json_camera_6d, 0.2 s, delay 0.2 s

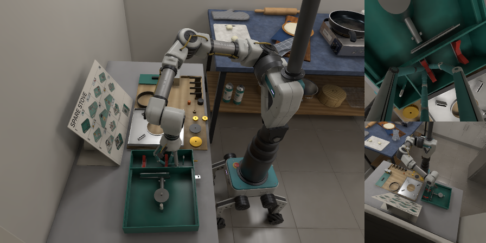R -62 182 1080, -11 65 75, -54 -67 50, 8, tips 0 -8 198, 15 9 200, -6 1 198. Base. Camera 963, 4 -66 -75
{"arm": {"position": [-0.062, 0.182, 1.080], "rotation": [-0.834, 0.352, -0.425, -0.541, -0.674, 0.504], "gripper": 0.008, "thumb": [0.000, -0.008, 0.198], "index": [0.015, 0.009, 0.200], "middle": [-0.006, 0.001, 0.198]}, "base": [0.000, 0.000, 0.000]}

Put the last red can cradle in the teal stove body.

{"arm": {"position": [-0.062, 0.181, 1.074], "rotation": [-0.834, 0.352, -0.426, -0.542, -0.673, 0.504], "gripper": 0.017, "thumb": [0.000, -0.015, 0.198], "index": [0.019, 0.010, 0.200], "middle": [-0.012, 0.005, 0.198]}, "base": [0.000, 0.000, 0.000]}
